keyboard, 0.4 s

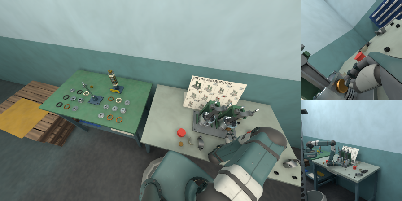R 603 774 236, 29 0 96, 96 3 -29, 0, tips 16 44 123, 23 51 125, 8 49 124. Base. Head 40 55. Camera 842, 0 82 57, 100 0 0

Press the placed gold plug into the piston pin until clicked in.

> f1 w3 thumb -3 -22 10 index 3 11 5 middle 1 11 6
